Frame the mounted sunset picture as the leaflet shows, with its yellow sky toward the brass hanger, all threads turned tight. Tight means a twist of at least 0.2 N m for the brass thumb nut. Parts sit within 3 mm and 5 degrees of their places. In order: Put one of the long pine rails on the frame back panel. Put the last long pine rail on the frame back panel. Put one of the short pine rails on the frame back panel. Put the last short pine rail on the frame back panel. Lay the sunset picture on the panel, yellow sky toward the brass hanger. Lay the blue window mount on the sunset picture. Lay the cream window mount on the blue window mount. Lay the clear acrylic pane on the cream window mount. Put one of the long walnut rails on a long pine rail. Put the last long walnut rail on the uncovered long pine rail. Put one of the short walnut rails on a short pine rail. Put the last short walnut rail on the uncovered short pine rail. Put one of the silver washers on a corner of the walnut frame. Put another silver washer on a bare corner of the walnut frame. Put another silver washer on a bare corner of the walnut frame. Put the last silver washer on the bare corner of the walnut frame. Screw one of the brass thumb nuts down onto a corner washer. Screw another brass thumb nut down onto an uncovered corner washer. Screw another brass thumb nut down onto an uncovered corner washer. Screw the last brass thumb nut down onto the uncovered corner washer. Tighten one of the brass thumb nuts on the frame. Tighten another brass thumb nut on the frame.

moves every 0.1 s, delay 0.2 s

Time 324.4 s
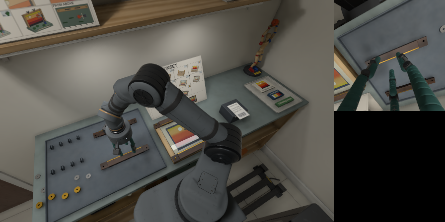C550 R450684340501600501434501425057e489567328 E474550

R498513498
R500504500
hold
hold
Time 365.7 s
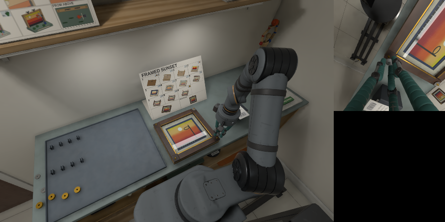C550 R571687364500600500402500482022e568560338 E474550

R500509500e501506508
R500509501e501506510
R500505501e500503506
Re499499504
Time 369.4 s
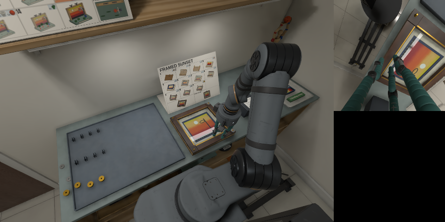C550 R570683362500600500402500482034e570556338 E474550

B500558500
B499552500
B499543501
B500533501
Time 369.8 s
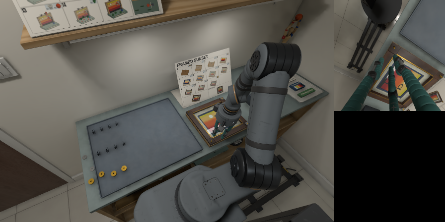C550 R571683362500600500402500482034e570556338 E474550

B500522500
B500510500
hold
hold
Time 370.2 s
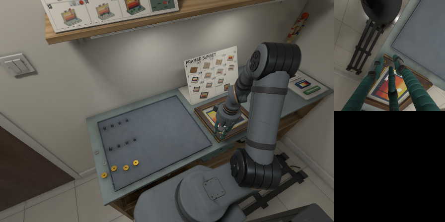C550 R571683362500600500402500482034e568556337 E474550

hold
hold
hold
hold
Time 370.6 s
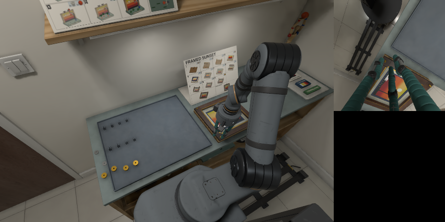C550 R570683362500600500402500482034e567556337 E474550

R486500499500502500500
R470500497500504500500
R456500495500506500500
R447500494500507500500
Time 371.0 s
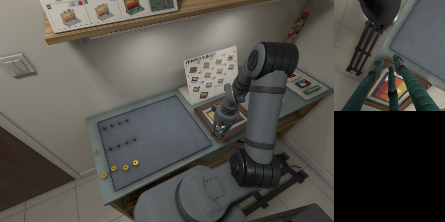C550 R566683362500600500401500484034e565556337 E474550

R444500494500507500500
R444500494500508501500
R444500493499508501500
R444500493499508501500e462502499
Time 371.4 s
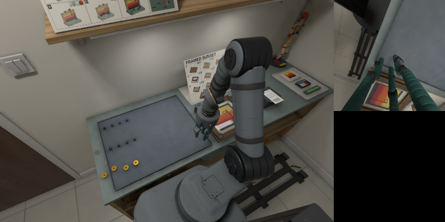C550 R544683360501600500400501494034e550554339 E474550

R444500494500508501500
R444500493500507501500
R444500494500507501500
R444500494500508501500
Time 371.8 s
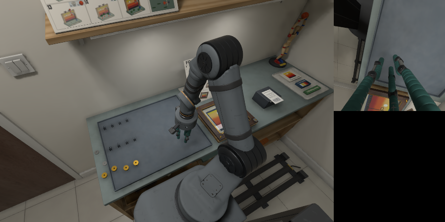C550 R519683357500600500400500506034e532554339 E474550

R444500494500508501500
R444500494499508501500
R445500494499507501500
R445499494500507501500
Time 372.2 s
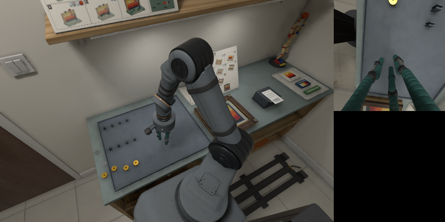C550 R495683355500600500402500518034e515555338 E474550

R444499493500507501500
R444500494500507501500
R445500495500508500500e467512496
R445500494500508500500e468514495
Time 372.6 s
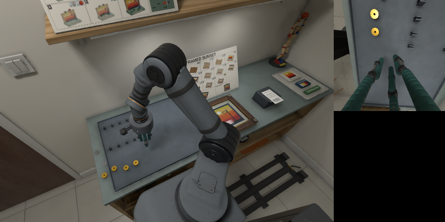C550 R470683352500600500404500529034e499558337 E474550

R445500493501507501500
R444500494501507501500
R444500495500507501500
R444500495500508501500
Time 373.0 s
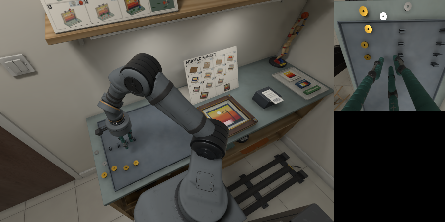C550 R446683350501600500408501540034e483564335 E474550

R445500494501508501500
R445501494501507501500
R448507494501506501500
R455514495501506501500
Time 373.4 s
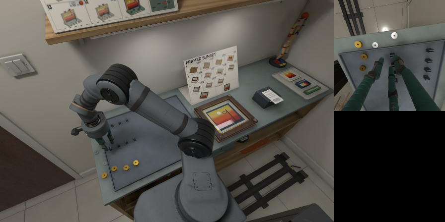C550 R421683348501600500414501551034e466571334 E474550

R471521497500504501500
R487524500
R497516501
hold
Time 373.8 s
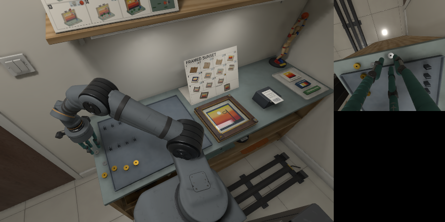C550 R405690346501600499418502557034e452581332 E474550

hold
hold
hold
hold
